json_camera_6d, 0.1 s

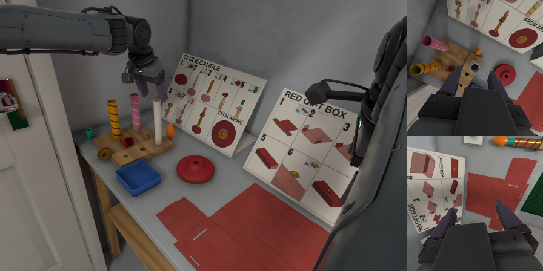R 245 61 388, 14 66 74, -45 71 -55, 94. L -157 -129 767, 9 63 77, 88 31 -35, 64. Base. Camera 540, 7 -84 -54
{"right": {"position": [0.245, 0.061, 0.388], "rotation": [0.882, 0.254, -0.397, -0.449, 0.706, -0.548], "gripper": 0.094}, "left": {"position": [-0.157, -0.129, 0.767], "rotation": [0.457, -0.715, 0.529, 0.885, 0.305, -0.353], "gripper": 0.064}, "base": [0.000, 0.000, 0.000]}

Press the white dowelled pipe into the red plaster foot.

{"right": {"position": [0.245, 0.061, 0.388], "rotation": [0.882, 0.254, -0.396, -0.449, 0.706, -0.548], "gripper": 0.094}, "left": {"position": [-0.154, -0.103, 0.797], "rotation": [0.458, -0.719, 0.522, 0.884, 0.309, -0.350], "gripper": 0.046}, "base": [0.000, 0.000, 0.000]}
